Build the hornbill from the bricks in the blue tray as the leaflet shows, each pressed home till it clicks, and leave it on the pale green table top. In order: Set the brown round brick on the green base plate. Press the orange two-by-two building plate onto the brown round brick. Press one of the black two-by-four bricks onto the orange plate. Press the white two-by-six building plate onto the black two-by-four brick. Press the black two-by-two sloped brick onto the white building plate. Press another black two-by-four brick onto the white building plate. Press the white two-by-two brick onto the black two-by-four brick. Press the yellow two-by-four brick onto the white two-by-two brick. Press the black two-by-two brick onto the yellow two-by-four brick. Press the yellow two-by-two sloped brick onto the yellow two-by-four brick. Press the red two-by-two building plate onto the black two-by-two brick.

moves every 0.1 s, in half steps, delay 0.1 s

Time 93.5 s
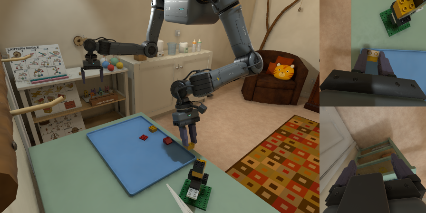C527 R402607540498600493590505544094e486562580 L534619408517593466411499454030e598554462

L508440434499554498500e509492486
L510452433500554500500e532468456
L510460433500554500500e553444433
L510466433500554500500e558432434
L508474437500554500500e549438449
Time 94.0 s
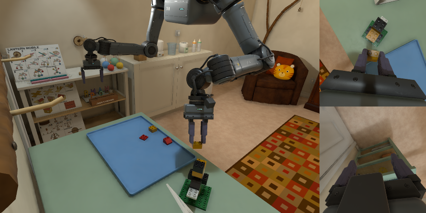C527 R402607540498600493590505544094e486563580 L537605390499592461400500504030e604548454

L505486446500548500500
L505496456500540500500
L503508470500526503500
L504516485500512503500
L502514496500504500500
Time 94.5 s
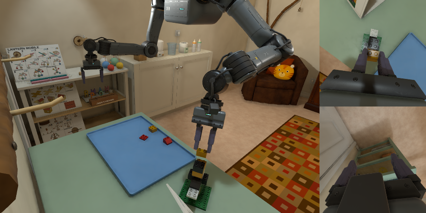C527 R402607540498600493590505544094e486563580 L538603378485592465408500539030e612536444

hold
hold
hold
hold
hold
L503510500496502505500
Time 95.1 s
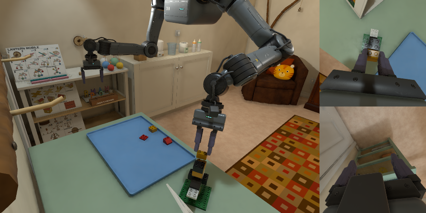C527 R402607540498600493590505544094e486563580 L538604378484592465408500540030e612535444

L506518501494502512500
L505518504494500515500
L503514500492500513500
L502512499494500512500
L502510499494500512500
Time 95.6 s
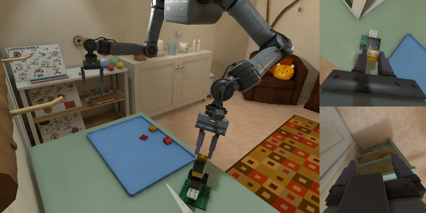C527 R402607540498600493590505544094e486563580 L539608378475588460409492541030e617536451

L502506499496500511500
L502504499
L499502498500500503500
L493500498500500500500
L494502499502500496500
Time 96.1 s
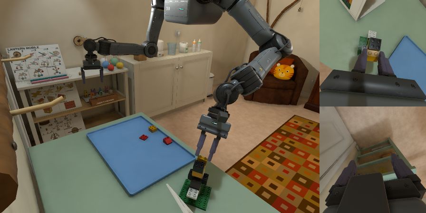C527 R402607540498600493590505544094e486563580 L539610377469586458410487541030e618536455

L496504498504500492500
L496508498508500481500e475508466
L494510499510500473500
L496514501507500480500
L500520500506500491500
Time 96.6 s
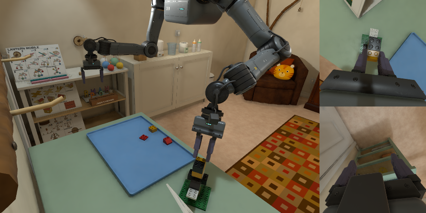C527 R402607540498600493590505544094e486562580 L538611377482591463409499541030e613537448

L502520503
hold
hold
L501508502500500500510
L501502502500500500514
L500500500
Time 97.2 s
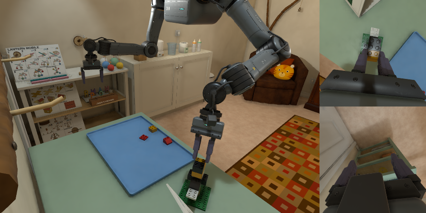C527 R402607540498600493590505544094e486563580 L538611377484592464409500541030e611538446

hold
hold
L498498501
L495484506
L489468516
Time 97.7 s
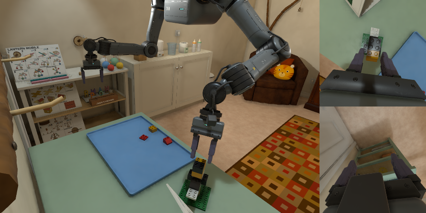C527 R402607540498600493590505544094e486563580 L537611377484592464409500541044e611538446

L472466539500502500500
L452476563500504500500e488516511
L440488577500506500500e482524516
L435496583500506500500e476528515
L435502586500504500500e474530515
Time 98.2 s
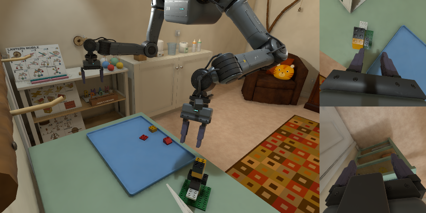C527 R402607540498600493590505544094e486562580 L528604390483592464410500543044e609540448

L435508586500504500500e472530516
L435514586500506500500e472526513
L435518586500506500500
L435522583500506500500
L434526582501506502500
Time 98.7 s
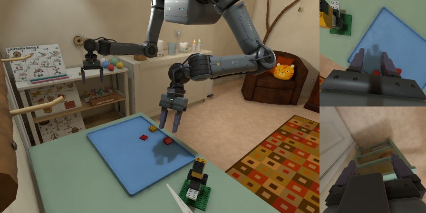C527 R402607540498600493590505544094e485563580 L510607414481592465412501548044e602547451

L438532581501504502500
L441536581501504502500
L441544579500506500500
L445554573500506500500
L455564564
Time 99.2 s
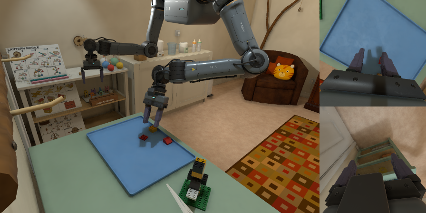C527 R402607540498600493590505544094e485563580 L493616437480592466414500552044e589547438

L467570550501504502500
L480560530
L492542513
L499524506
hold
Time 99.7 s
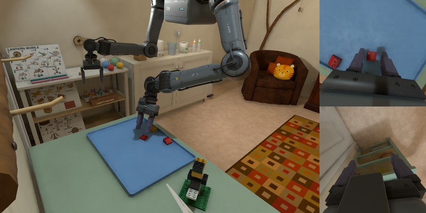C527 R402607540498600493590505544094e485563580 L484632447478591466415500553044e573548432

hold
hold
L502510499
L500522500500502500500
L498530501e492506506
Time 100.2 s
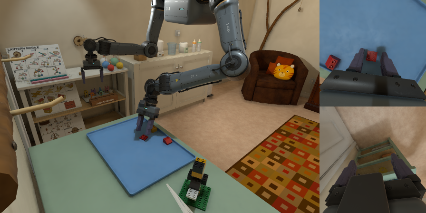C527 R402607540498600493590505544094e486563580 L485635447478592466416500554044e572548432

L500530500e492506509
L502526503
L500516500
L500508500
hold
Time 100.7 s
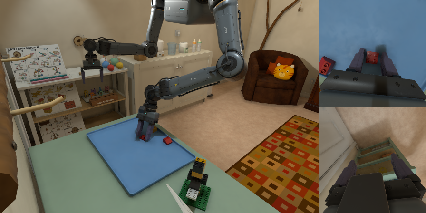C527 R402607540498600493590505544094e486562580 L484641448478592466416500554044e570549433

L500500500
L500500500500500500473
hold
L500500500
hold
hold
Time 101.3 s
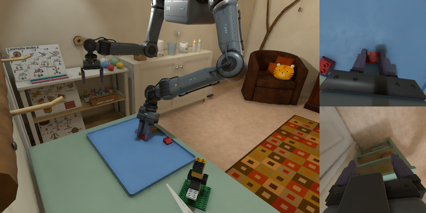C527 R402607540498600493590505544094e486562580 L485641448478592466416500554031e570549433

hold
L500496500
L502480499
L504460495
L511438482
